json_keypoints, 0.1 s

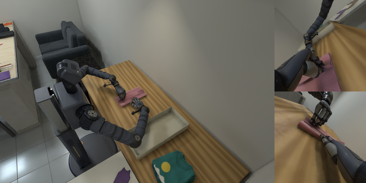R 522 -71 770, 6 33 -94, 17 93 34, 30, tips 56 104 75, 27 143 97, 5 154 102, -18 145 97, -40 122 85. L 433 56 836, 3 -31 -95, -10 95 -31, 0, tips 15 -36 125, 22 -50 126, 4 -49 126, -13 -47 122, -27 -49 109. Base. Camera 27 -858 1896, 39 61 -69, 84 -54 0
{"right": {"points": [515.1, -111.3, 882.7, 518.1, -94.2, 761.4, 526.5, -48.1, 778.4], "thumb": [55.6, 103.6, 74.6], "index": [26.8, 143.3, 96.8], "middle": [4.6, 153.7, 101.8], "ring": [-17.7, 144.9, 97.4], "little": [-40.2, 122.5, 85.3]}, "left": {"points": [429.8, 93.2, 950.1, 432.3, 65.8, 832.9, 434.2, 46.9, 839.1], "thumb": [14.9, -35.7, 124.6], "index": [21.6, -49.8, 125.5], "middle": [4.5, -49.1, 125.6], "ring": [-12.7, -47.2, 121.7], "little": [-27.1, -48.7, 109.4]}, "base": [0.0, 0.0, 0.000]}

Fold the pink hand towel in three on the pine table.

{"right": {"points": [515.1, -111.3, 879.6, 518.2, -94.2, 758.3, 526.6, -48.1, 775.2], "thumb": [55.4, 103.7, 75.0], "index": [26.9, 143.0, 96.9], "middle": [4.8, 152.9, 102.4], "ring": [-17.8, 144.7, 97.5], "little": [-40.2, 121.9, 86.0]}, "left": {"points": [429.8, 93.3, 950.0, 432.3, 65.9, 832.8, 434.2, 47.0, 838.9], "thumb": [20.4, -75.6, 103.2], "index": [17.6, -26.4, 113.0], "middle": [5.0, -37.5, 119.0], "ring": [-12.5, -46.9, 121.1], "little": [-27.0, -48.7, 109.4]}}
